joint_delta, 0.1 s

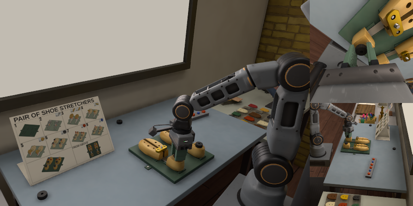R joints -24 -5 130 0 54 -30, 342 125 78, 1 0 -100, 82 -58 1, 28. Torso joints 327. Base. Camera -50 773 600, 57 -72 -40, -77 -64 5

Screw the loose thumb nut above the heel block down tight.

R500498503497493797489 B500500500
